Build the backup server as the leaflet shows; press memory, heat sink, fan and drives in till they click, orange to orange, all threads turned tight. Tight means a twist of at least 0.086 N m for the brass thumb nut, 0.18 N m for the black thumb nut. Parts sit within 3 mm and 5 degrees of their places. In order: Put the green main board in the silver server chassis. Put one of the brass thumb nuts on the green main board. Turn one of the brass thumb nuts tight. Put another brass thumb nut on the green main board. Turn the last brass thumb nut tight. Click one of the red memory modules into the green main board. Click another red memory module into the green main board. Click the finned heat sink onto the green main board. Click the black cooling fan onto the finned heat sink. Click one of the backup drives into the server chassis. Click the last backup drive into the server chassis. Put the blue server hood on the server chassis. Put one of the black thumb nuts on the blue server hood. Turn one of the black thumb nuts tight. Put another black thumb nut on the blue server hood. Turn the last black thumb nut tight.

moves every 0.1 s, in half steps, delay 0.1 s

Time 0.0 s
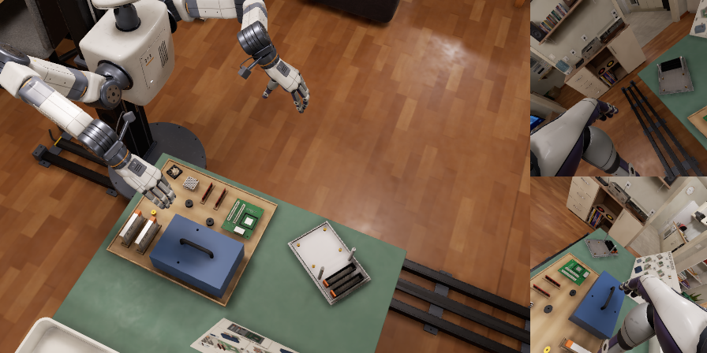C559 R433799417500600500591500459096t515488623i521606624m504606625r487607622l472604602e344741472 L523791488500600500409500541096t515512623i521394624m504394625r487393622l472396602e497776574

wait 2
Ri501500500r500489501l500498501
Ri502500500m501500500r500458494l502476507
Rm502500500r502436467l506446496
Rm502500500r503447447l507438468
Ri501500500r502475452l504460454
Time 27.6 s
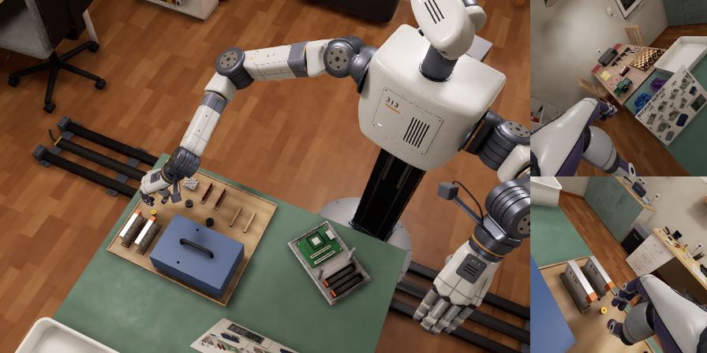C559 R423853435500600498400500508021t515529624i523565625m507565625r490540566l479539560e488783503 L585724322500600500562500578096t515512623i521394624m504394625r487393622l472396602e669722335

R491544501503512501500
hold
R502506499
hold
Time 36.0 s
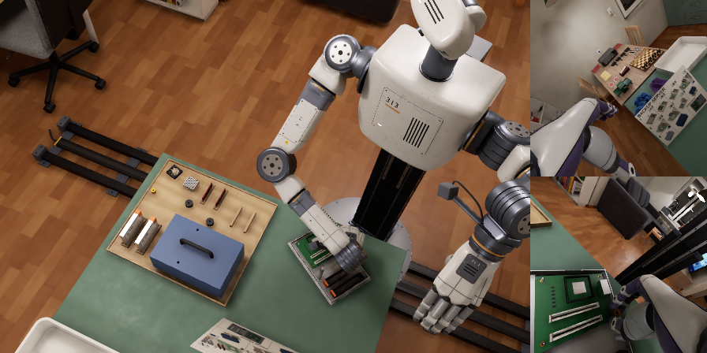C559 R571865404502600501523498597007t514534624i524556625m506557626r490543556l478542551e517796436 L585724322500600500562500578096t515512623i521394624m504394625r487393622l472396602e669722335

R499500498499500491500m500504499
R494500499500500474500
R491502501500502460500t500500499i500501500
R491502501501502454500i500501499
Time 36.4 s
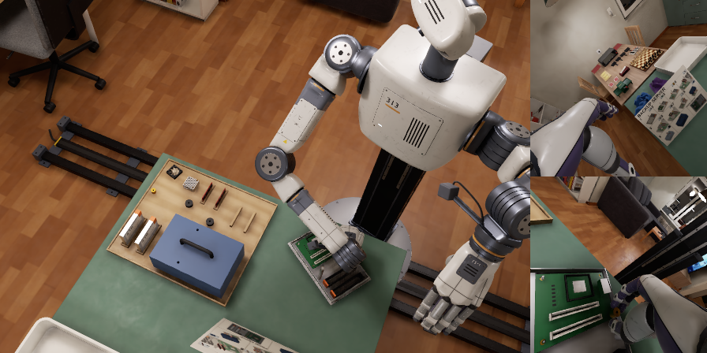C559 R571865404512599500523497597015t513531624i524561625m506561625r490543556l478542551e514797440 L585724322500600500562500578096t515512623i521394624m504394625r487393622l472396602e669722335

R493500500503482465500t502504501i500501500m500495500r500497511l501497509
R498500497502444482500t502503501
R504500495501434494500i500502501m500495500e534480442
R504500495501460502500i499500500m500499499
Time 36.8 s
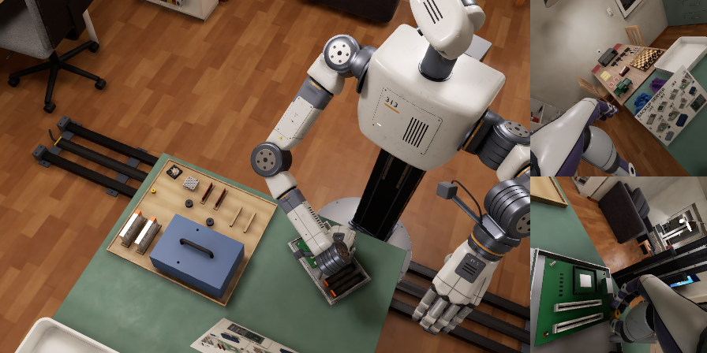C559 R570865404532595508499492600012t514533625i524562625m506558626r490540565l479539559e517796436 L585724322500600500562500578096t515512623i521394624m504394625r487393622l472396602e669722335

R500500500501510502500t500508497i499497499m500497498r500501498l500500499
R496500505500562500500t501509497i499496499m500496498r500500497l501500497
R494500509500594500500t501507498m500497499
R497500509500604500500t502507498i500496499m500496498r500500497l501501497
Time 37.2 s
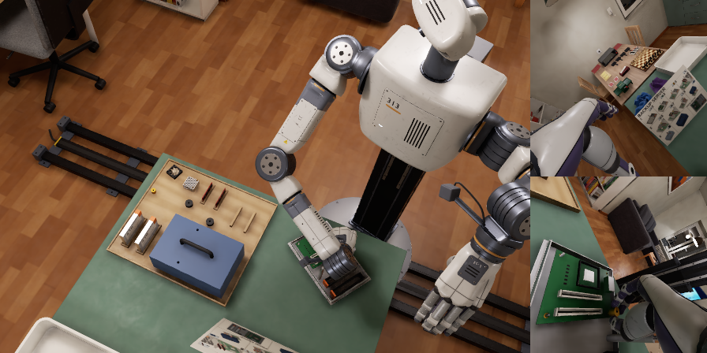C559 R571865404532595503516491598009t514535624i523561625m506557625r490540564l479539558e512798444 L585724322500600500562500578096t515512623i521394624m504394625r487393622l472396602e669722335

R498500508500608500500t503509497r500500497e447520617
R500500507500608500500t503511497i500496499m500495498l500500498
R500498507500584500500t504513496m500494498r500500497l500500498
R499498506499544498500t504514495i499495498m499493497l500500498
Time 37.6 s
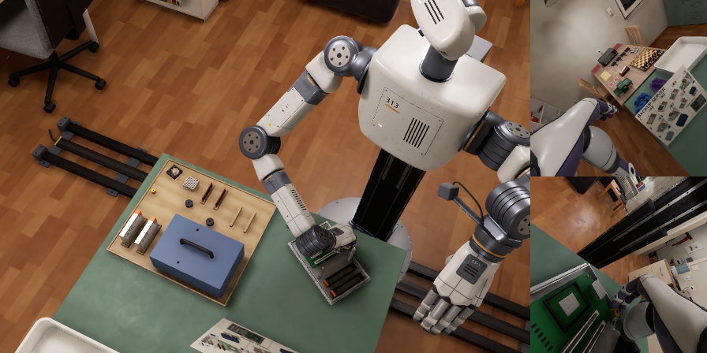C559 R571866404525595481578492562008t514536624i524560625m506557625r490540561l479540555e504802465 L585724322500600500562500578096t515512623i521394624m504394625r487393622l472396602e669722335

R498500504499514498500t502507498i499498499m500497498r500500499l500500499
Rt500500499i500501500m500500499r500500502l500500501
R498500501500478500500t500497500i500503500m500502500r500500502
R499500498501438502500t500497500i500503500m500503500
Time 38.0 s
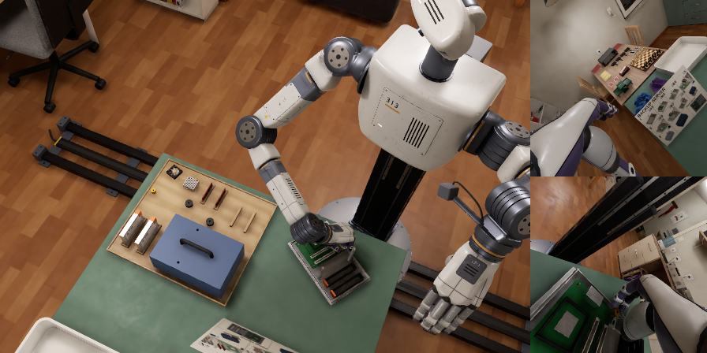C559 R570865404524595478584492553009t514535623i524560625m506558625r490540560l479540554e504802466 L585724321500600500562500578096t515512623i521394624m504394625r487393622l472396602e669722335

R498500497501408502500
R500500493503396501500i500500501
R502498492503394501500t501499501i500498501r500500505l500499505
R503498491501392502500i500497501e558470391
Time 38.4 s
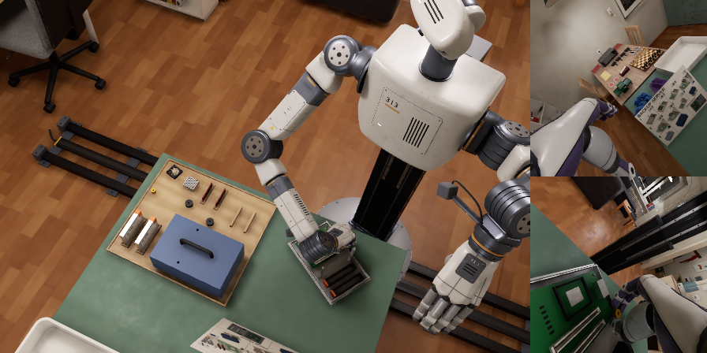C559 R570866404532595496536492593014t514532624i524563625m506561625r491540561l479540555e512798445 L585724322500600500562500578096t515512623i521394624m504394625r487393622l472396602e669722335

R503498493501416502500t501499501i500495500e548472419
R501500497501456502500t501499500i500494500
R499500503500510500500t501501500i500498499
R498500504498560501500t501508498i499496498m500497499r500500499l500500499
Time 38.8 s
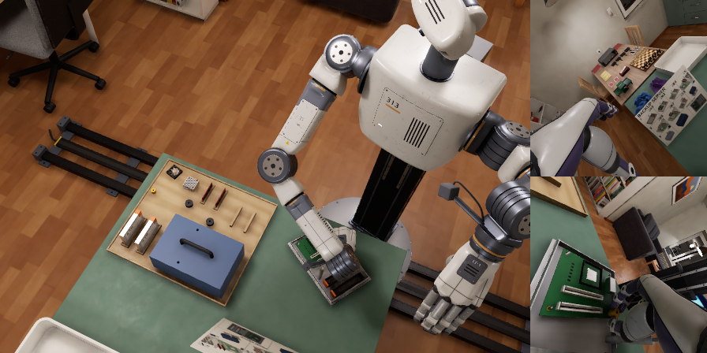C559 R571865404530595511490491599014t515531624i524559626m506561625r491540566l479539560e517795436 L586724322500600500562500578096t515512623i521394624m504394625r487393622l472396602e669722335

R497502507500594500500t501514496i498494497m500494498r500500497l501500497
R498502508500606500500t502517494i498492497m500493497
R500500507499608498500t502513496i499493498r500500497e448522615
R503498508499606498500t503514495r500500497l501500497
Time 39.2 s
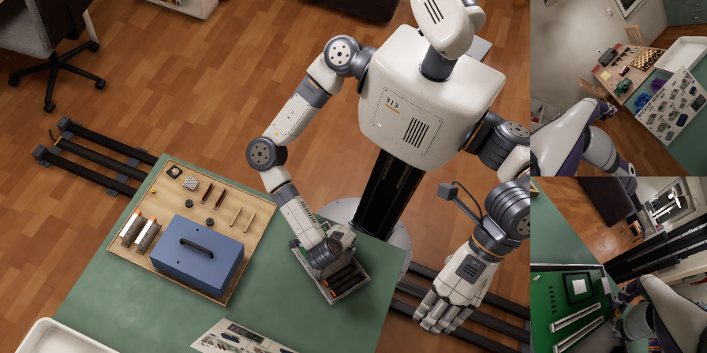C559 R570866404530595491551492585007t514536623i523557625m506559624r491540564l479539557e507800455 L585724322500600500562500578096t515512623i521394624m504394625r487393622l472396602e669722335

R502498506499584498500
R500498504499542498500i498493497r500500497
Rt502507498i499497499m500497499r500500499
R500500500500502500500t500499500i500501500m500499500r500500501l500500501
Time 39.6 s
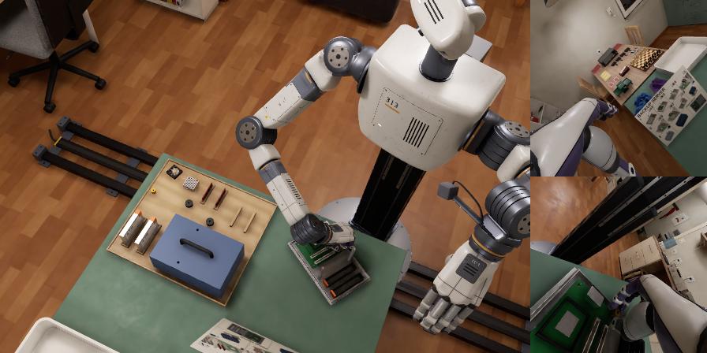C559 R570865404523595478585492552007t514536623i524557625m507559624r491540560l480539555e503802468 L585724322500600500562500578096t515512623i521394624m504394625r487393622l472396602e669722335

R500500500500478500500t500498500i500502500m500502500
R499500498500438500500t500497500i500503500m500503500
R498500494500406500500r500500501l500500501
R501500490500394500500
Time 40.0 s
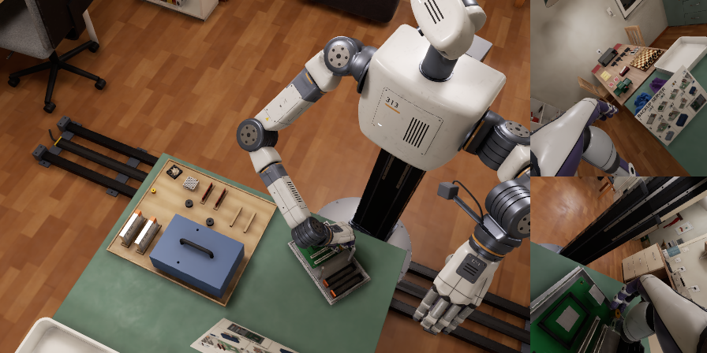C559 R570866405528595485567492573013t514533624i524560625m507561625r491540562l479539556e506801456 L585724322500600500562500578096t515512623i521394624m504394625r487393622l472396602e669722335

R503500491501394502500t501499501i500496501m500496501r499501504l500500504
R503498493501394502500e558468391
R502498496501416502500t501499501i500495500m500495500
R501500497501454502500i500500499m500494500r500500501
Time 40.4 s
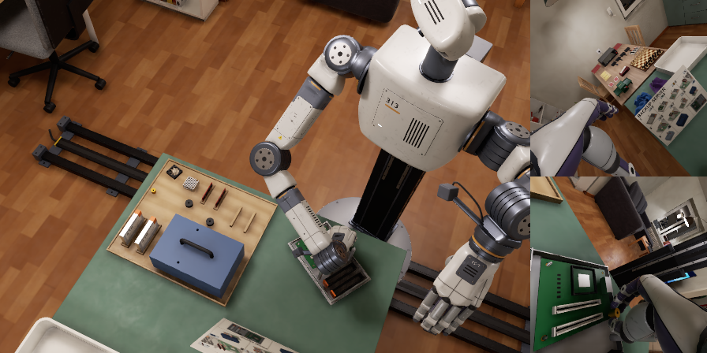C559 R571865404531595508500492600012t515531624i524558627m507559626r490540565l479539559e517795436 L585724322500600500562500578096t515512623i521394624m504394625r487393622l472396602e669722335

R500502500501508502500t500504499i499495498m500498499
R497500502498560501500t501510497i498492498m499496498r500500498l500501498
R496500505500594500500t501514496i498490497m499495496r500500497l501500497
R497500507499606498500t502514496i498490497m499493497e441524605
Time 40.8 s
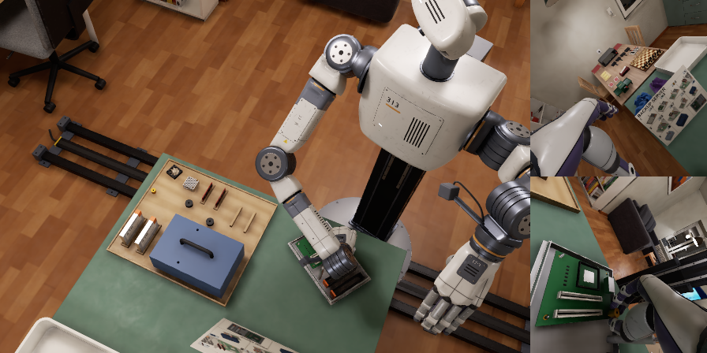C559 R571866404531595503517492598008t514534624i524557626m506557625r490540565l479539559e512798444 L585724322500600500562500578096t515512623i521394624m504394625r487393622l472396602e669722335

R500500507499606498500t503515495i498490496m500493496r500500497l501500497
R502498506500606500500r500500497
R500498504500584500500t504515495l500500498
R499498503499544498500m499493497r500500497l500500498
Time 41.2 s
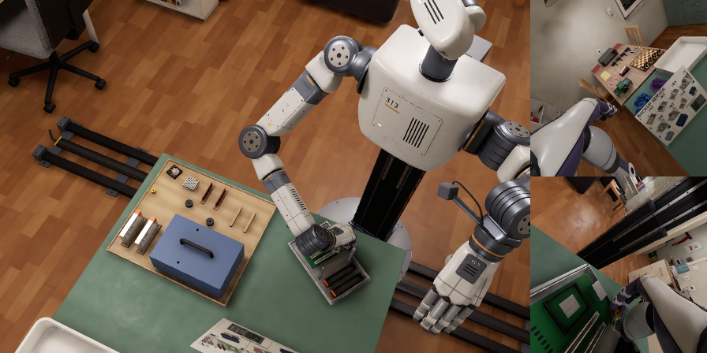C559 R571866404526595483573492568006t513535624i524555626m506556625r490540562l479539556e505801461 L585724322500600500562500578096t515512623i521394624m504394625r487393622l472396602e669722335

Rt502508498i499495499m499496499r500500499l500500499
Rt501500500i500501500m500499500r500500501l500500501
R497500499500478500500t500498500i500502500m501502500
R498500497500438500500t500496500i500504499m501504499
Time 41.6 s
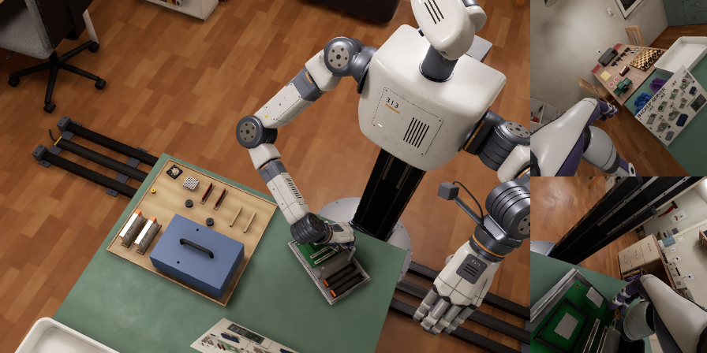C559 R570865405524595478584491554008t513534624i525557626m506558626r490540561l479539555e504802466 L585724322500600500562500578096t515512623i521394624m504394625r487393622l472396602e669722335

R498500494500408500500t500496500i500504500m500504499
R499500491500394500500i500503500
R502500492501392502500t501500500i500503500m500502500e550470382
R503500493501394502500i500503500m500502500r500500502l500500502
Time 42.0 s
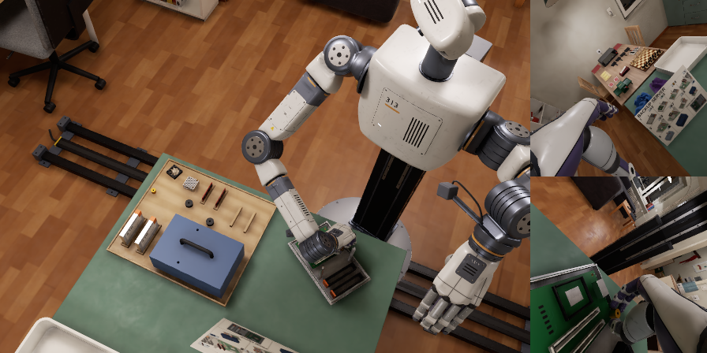C559 R570866404532595496535492593016t513530624i524561626m506562625r490540561l479539556e512798444 L585724322500600500562500578096t515512623i521394624m504394625r487393622l472396602e669722335

R502498496501416502500t501500500i499503500r500500503
R501498497501456502500r500501503l500500503
R500500500r500500502
Rr500500502
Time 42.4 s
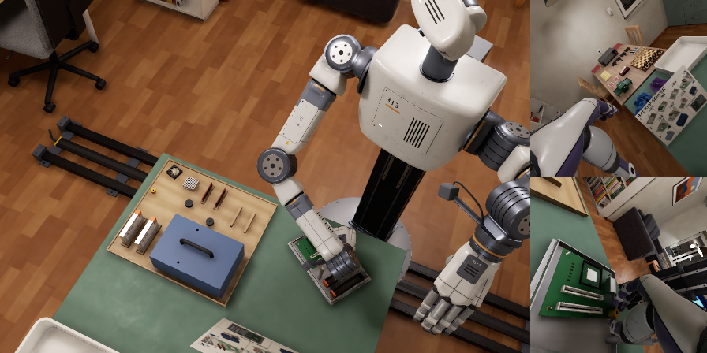C559 R571865404530595512489491599018t514530624i524564626m507563625r490540564l478539558e518795435 L586724322500600500562500578096t515512623i521394624m504394625r487393622l472396602e669722335

R500500500500500500500l500500501
Rt501504501i500495500m500496501
R502500499500498500500
Rt501504500i500494500m500495500
